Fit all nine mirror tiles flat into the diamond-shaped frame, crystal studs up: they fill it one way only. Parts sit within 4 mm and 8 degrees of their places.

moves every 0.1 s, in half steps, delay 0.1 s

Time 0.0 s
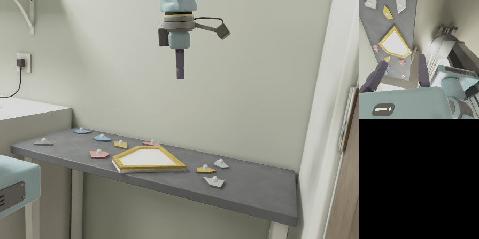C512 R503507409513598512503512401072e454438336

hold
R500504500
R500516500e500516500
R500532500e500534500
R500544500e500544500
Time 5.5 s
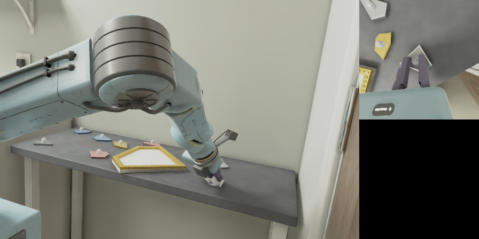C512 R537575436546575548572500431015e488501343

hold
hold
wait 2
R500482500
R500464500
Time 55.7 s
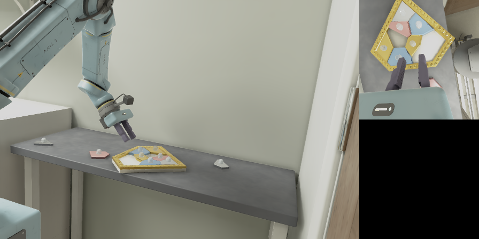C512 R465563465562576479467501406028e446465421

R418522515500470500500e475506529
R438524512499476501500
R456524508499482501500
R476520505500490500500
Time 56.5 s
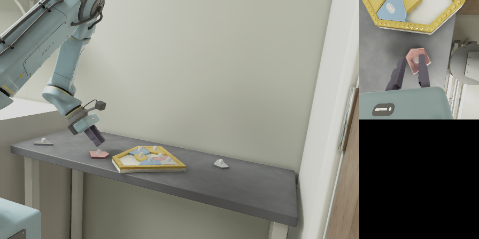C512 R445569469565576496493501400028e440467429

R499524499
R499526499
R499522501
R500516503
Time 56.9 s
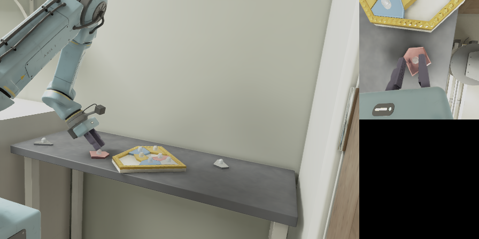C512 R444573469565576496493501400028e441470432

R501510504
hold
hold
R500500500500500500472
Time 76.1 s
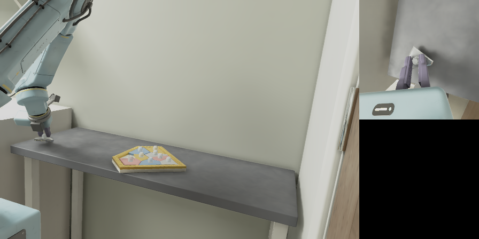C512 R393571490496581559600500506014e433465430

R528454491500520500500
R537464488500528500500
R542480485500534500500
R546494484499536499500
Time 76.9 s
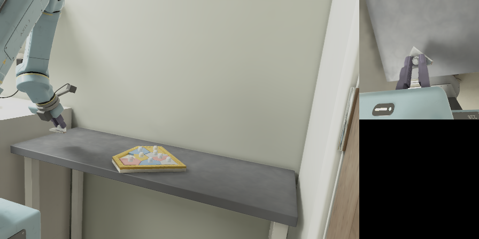C512 R410561484522580555593500463014e425454417

R545500483500536500500e506500497
R546498481500538500500
R548500482500538500500
R546500484499536499500
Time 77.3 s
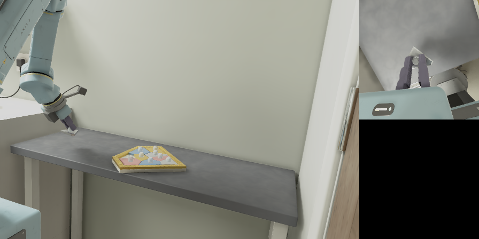C512 R420561480536581547579501438014e426453416

R545500483499536499500
R544500481500536500500
R545500483500536500500
R545500483500536500500
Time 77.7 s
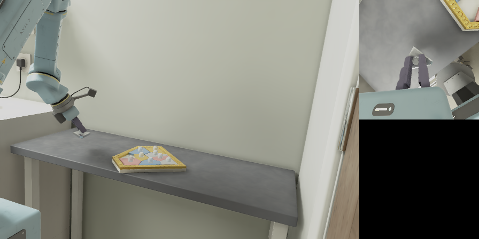C512 R430562476547581535559501419014e426453416

R544500484500536500500
R544500484500536500500
R544500484500538500500
R544500481499538499500e518508504
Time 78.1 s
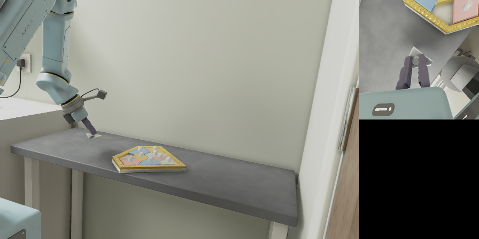C512 R440562473555581521535501406014e428454417

R545500483500536500500
R544500484500536500500
R544498484501536499500
R544500484500536497500
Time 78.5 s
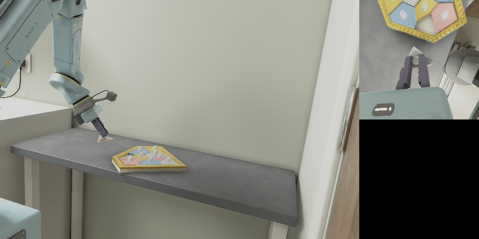C512 R450562469558581505507501400014e432456417

R544500484500536500500
R542500485500536500500
R544500484500536500500
R541500484500536500500
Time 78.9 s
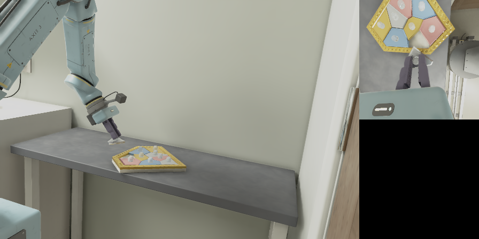C512 R459562465558581489480501402014e435458419

R538506487500532500500
R531512488500526500500
R524518493499518499500e526520511
R514520494500512500500
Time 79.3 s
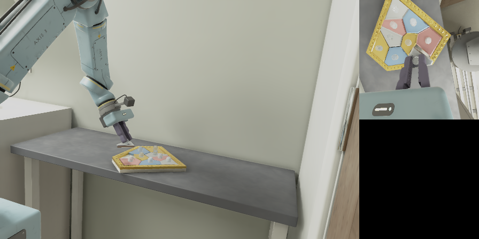C512 R467563462554581476459501409014e440461420

R507514499500506500500
R501504499500502500500
hold
R500500500
R500502500
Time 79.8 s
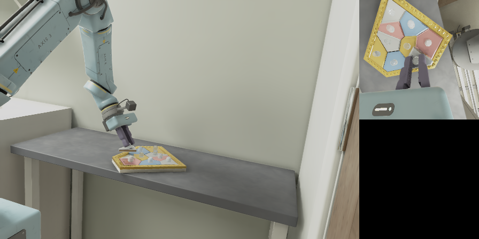C512 R469566462553581474455501411014e443463422

R499510501
R499518501500502500500
R500520503
R501518501
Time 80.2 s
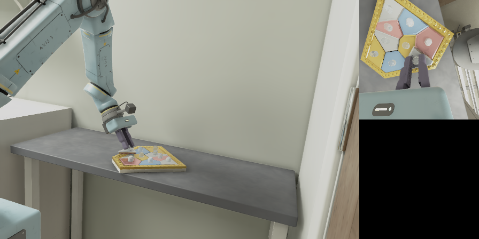C512 R468568462552581473454501411014e444465423

R500514500
R499510499
R499508499
R500508500
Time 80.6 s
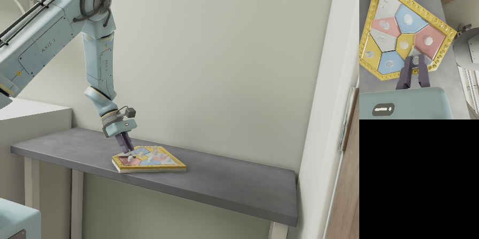C512 R468571462552581474454501411014e445467425

R500508500
R500506500
hold
hold
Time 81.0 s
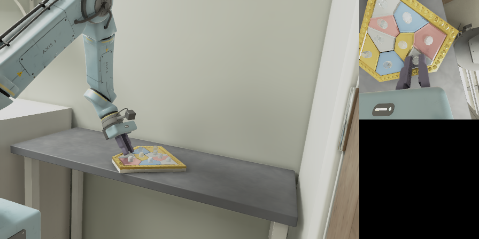C512 R469573462552581474454501411014e445467426

R500502500500500500510
hold
R500500500
hold
R499496499
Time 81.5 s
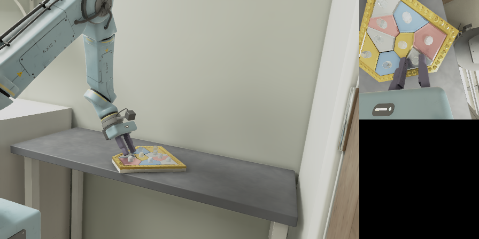C512 R469573462552581473454501411024e445468426

R497486497
R497472497500498500526
R493456504500494497500
R486444511497488494500
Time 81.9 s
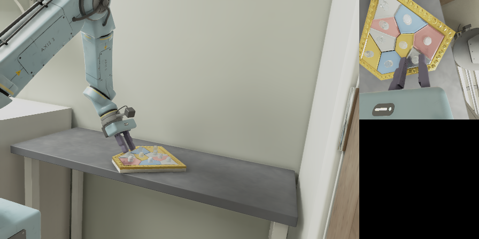C512 R468570462553581474455501411024e444465424

R473436519496480490500
R468434522496474487500
R463436520494474486500
R468444519496476487500e462476482
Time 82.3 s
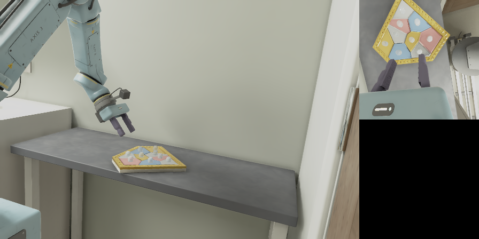C512 R463556465561577480467501405050e434458420

R475458514497480492500
R483470509499486493500
R492486506
hold
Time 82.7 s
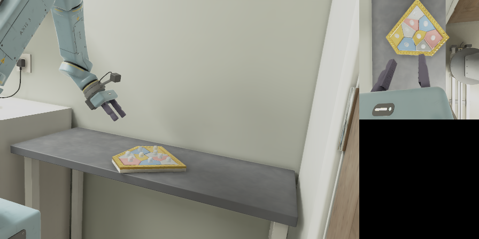C512 R457547468569571488482501402050e427454416

hold
hold
hold
hold
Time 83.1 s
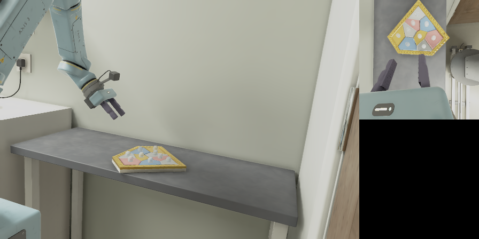C512 R457546469570571488482501402050e427454416

hold
hold
hold
hold
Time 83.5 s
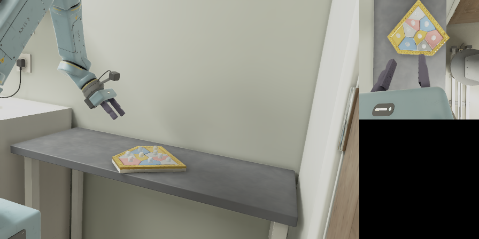C512 R457546469570571488482501402050e427454416

done
